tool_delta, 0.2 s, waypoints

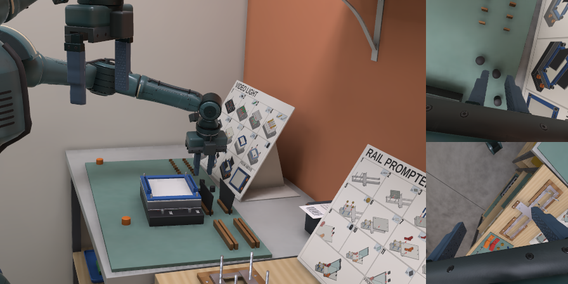R -156 175 869, 0 100 0, 37 0 93, 110. L -4 563 1658, -7 97 24, 96 0 28, 28. Base. Camera 620, 1 28 96, 100 -4 0

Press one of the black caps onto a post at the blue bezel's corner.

R500500500501500499500 L495500518 B500500500
